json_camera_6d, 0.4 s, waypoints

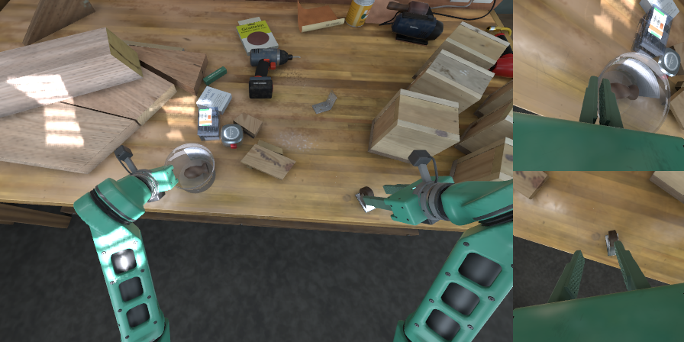R 296 59 497, -16 4 99, 89 -42 16, 52. L -251 -7 573, -3 -28 96, 97 -23 -4, 6. Base. Head -12 68. Camera 597, 0 -37 -93
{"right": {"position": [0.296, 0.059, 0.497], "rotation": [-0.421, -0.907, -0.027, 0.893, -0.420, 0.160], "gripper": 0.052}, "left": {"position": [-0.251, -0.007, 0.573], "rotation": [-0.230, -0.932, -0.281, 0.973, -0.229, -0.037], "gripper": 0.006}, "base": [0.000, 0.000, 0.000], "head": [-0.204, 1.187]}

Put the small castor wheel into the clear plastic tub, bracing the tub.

{"right": {"position": [0.328, 0.075, 0.546], "rotation": [-0.351, -0.936, -0.015, 0.927, -0.350, 0.133], "gripper": 0.052}, "left": {"position": [-0.251, -0.007, 0.573], "rotation": [-0.228, -0.932, -0.280, 0.973, -0.227, -0.035], "gripper": 0.004}, "base": [0.000, 0.000, 0.000], "head": [-0.202, 1.187]}
